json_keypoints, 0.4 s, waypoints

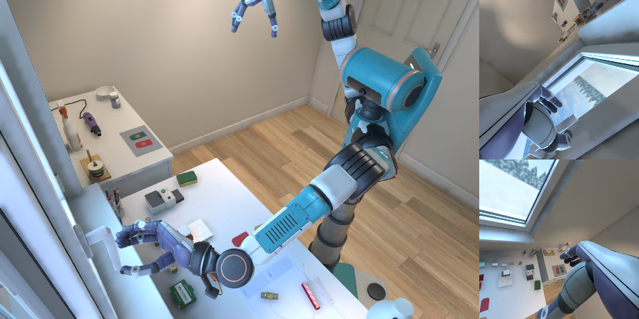R 449 58 1620, 0 0 -100, 100 0 0, 93, tips 15 -10 122, 21 103 119, 4 105 123, -13 105 119, -28 101 98. L 613 663 1372, 87 50 0, -50 87 0, 46, tips 15 -18 121, 21 -81 123, 4 -78 123, -12 -79 120, -27 -80 107. Camera 367 976 1947, 8 -74 -66, -99 -15 5
{"right": {"points": [449.0, 58.1, 1740.3, 392.2, 58.2, 1620.4, 505.3, 58.0, 1620.1], "thumb": [14.8, -9.7, 122.0], "index": [21.3, 103.4, 119.1], "middle": [3.9, 105.1, 122.9], "ring": [-12.6, 105.4, 119.5], "little": [-28.4, 101.5, 98.4]}, "left": {"points": [508.6, 603.3, 1371.6, 596.2, 691.6, 1371.4, 629.1, 634.3, 1371.6], "thumb": [14.9, -18.4, 121.3], "index": [21.0, -80.6, 122.9], "middle": [4.0, -78.4, 123.1], "ring": [-12.4, -79.1, 119.9], "little": [-27.1, -79.8, 106.7]}}

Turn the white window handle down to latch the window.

{"right": {"points": [447.7, 59.1, 1740.4, 391.0, 59.1, 1620.4, 504.1, 59.1, 1620.3]}, "left": {"points": [444.2, 539.8, 1372.0, 525.5, 639.1, 1371.3, 571.0, 559.8, 1371.7], "thumb": [15.0, -4.9, 121.5], "index": [20.7, -92.3, 122.0], "middle": [3.8, -89.9, 123.0], "ring": [-12.6, -90.2, 119.6], "little": [-28.3, -91.2, 103.3]}}
